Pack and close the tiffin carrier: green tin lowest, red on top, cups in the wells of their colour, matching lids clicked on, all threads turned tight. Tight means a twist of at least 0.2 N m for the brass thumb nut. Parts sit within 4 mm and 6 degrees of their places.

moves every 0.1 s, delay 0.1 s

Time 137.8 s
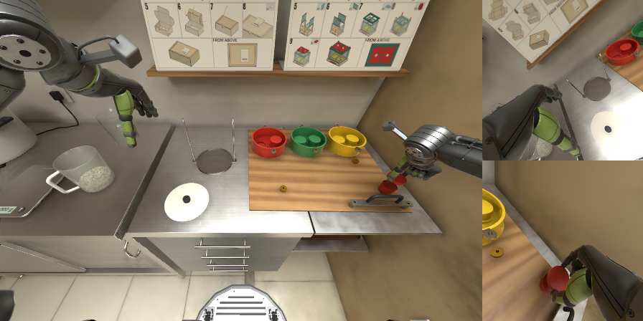C546 R637612340501600501595499530033t515513624i515577625m506544567r490540560l479540554e632548259 L443556332499600500501500400096t515512623i521394624m504394625r487393622l472396602e383545281 E500546

hold
R500501499t500507499r500501499l500501499
R501514499499500500500t500506500i500494500
R501526499t500505500i500495500m500500501r500501501l500500501
R500521499t500504500i500496500m500499502
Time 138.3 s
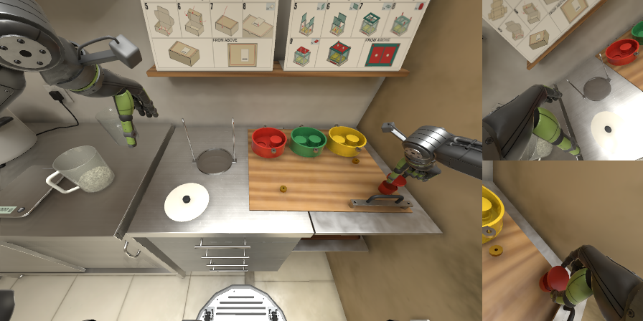C546 R637615340501600499595499530033t515513624i515577625m506545565r490542558l478541552e632548260 L443556332499600500501500400096t515512623i521394624m504394625r487393622l472396602e383545281 E500546

R500510499m500499503r500500502l501499502
R499505499r500499502l501499502
R499504499t500504500i500497500m500500502r500499502
Rm500500502
Rr500500501l500500501
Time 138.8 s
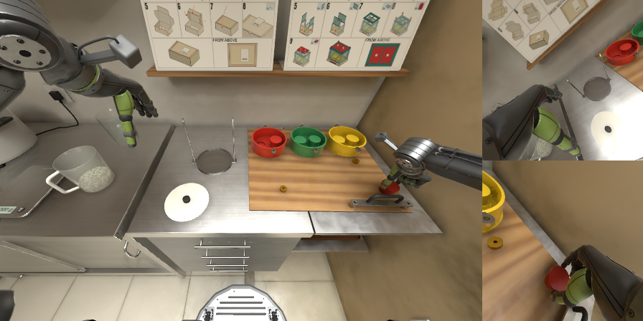C546 R637622340501600499595499530033t515512625i515578626m506543568r490541561l479540555e631550261 L443556332499600500501500400096t515512623i521394624m504394625r487393622l472396602e383545281 E500546

Ri501497499r500500501
Rt500503499m500500501l500500501
Rt500502500
Rt500501500i500499500
Rt500499501i499501501m500500499l500500499
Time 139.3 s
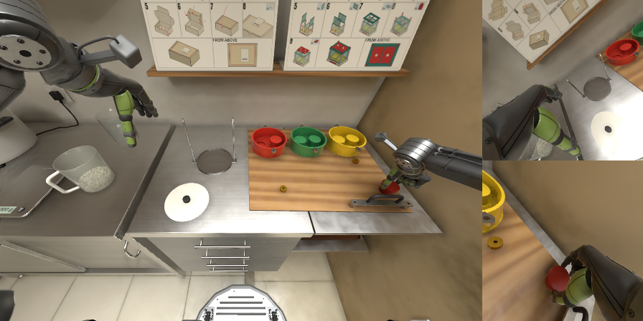C546 R637622340501600499595499530034t514512624i515578625m506543570r490541562l479540556e631550261 L443556332499600500501500400096t515512623i521394624m504394625r487393622l472396602e383545281 E500546

Rt500497500i499504500
Rt500495500i500505500
R499499499i500507500m500500502r500500502l500500502
Rt501499500i501504500m500500503
Rm500500504
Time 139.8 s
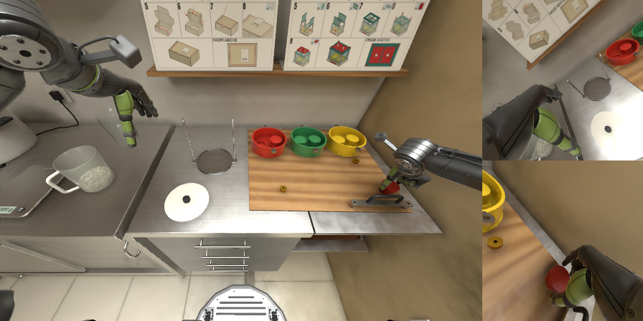C546 R637622340501600499595499530042t514507625i514585626m506543571r490541563l478539557e631550261 L443556332499600500501500400096t515512623i521394624m504394625r487393622l472396602e383545281 E500546

R499497499r500500502l500500502
R500491499500501501500
R499486499
R491488496r500499501l501500501
R483493494
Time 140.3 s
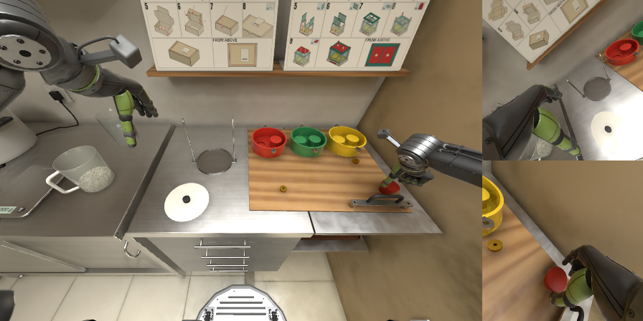C546 R637619340500600499596500529042t515508625i515586625m506543574r490541566l478539559e631549261 L443556332499600500501500400096t515512623i521394624m504394625r487393622l472396602e383545281 E500546

R479498492
R478502492e499496502
R486506494
R495509498
R499512499
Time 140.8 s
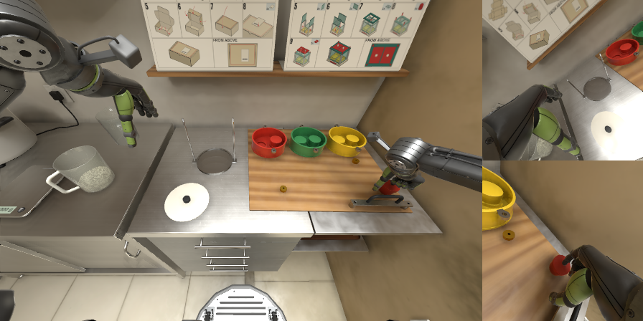C546 R628620337501600499596499529042t515508625i515586625m506543574r491540566l479539560e631548261 L443556332499600500501500400096t515512623i521394624m504394625r487393622l472396602e383545281 E500546

R500514498
R501514498
Ri502498501
Ri502497501
hold
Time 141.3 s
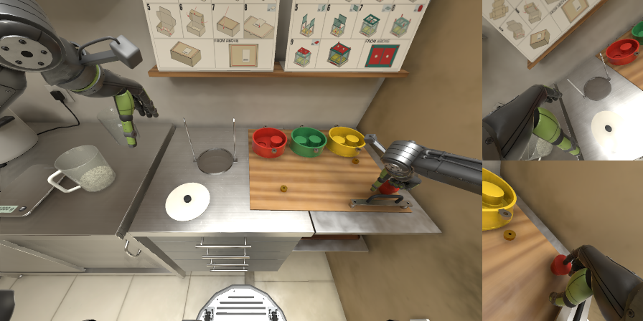C546 R629621338504600501596496529042t515508625i514587625m506543574r491540566l479539560e632549263 L443556333500600500501500400096t515512623i521394624m504394625r487393622l472396602e384546282 E500546

R502513498i503497501
R501516498i503497501
R501519498
hold
R502519498i504496502
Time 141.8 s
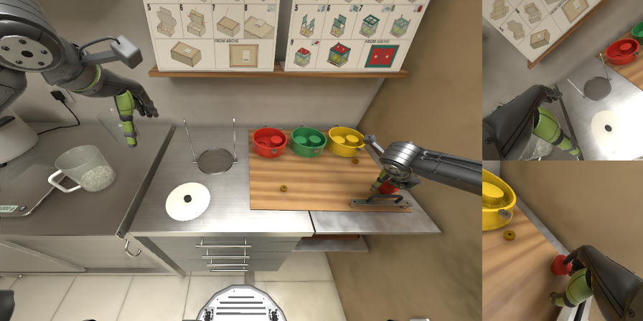C546 R629621339505600502596495529042t515508625i514587625m506543574r491540566l479539560e632549264 L444556333500600500501500400096t515512623i521394624m504394625r487393622l472396602e384546282 E500546

Ri504495502
hold
R502517498
R501506499i505495501
R501495500
R501491501
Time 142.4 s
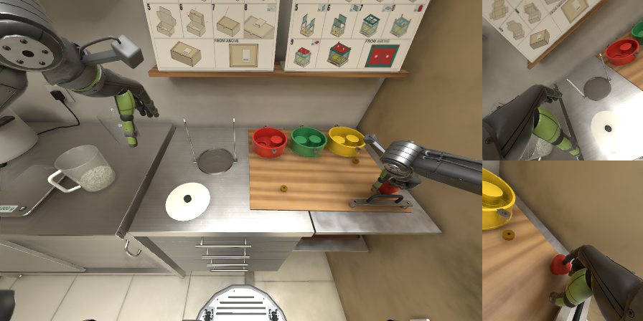C546 R628620338504600500596496529042t515508625i517586626m506543574r491540566l479539560e631549263 L444556333499600500501500400096t515512623i521394624m504394625r487393622l472396602e384545282 E500546

R503490500i500498500
R509492501i497502500
R515496502i497503499
R518500504i498503499
R519505505
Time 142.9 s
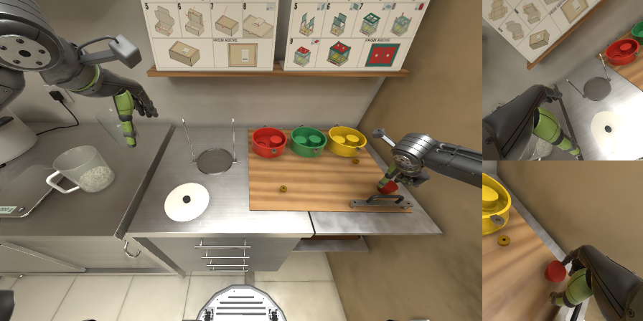C546 R633618339500600499596500529040t515508625i516584626m506543574r491540566l479539560e631549261 L443556332499600500501500400096t515512623i521394624m504394625r487393622l472396602e383545281 E500546

R512511503
R504515500
R500510499
hold
hold
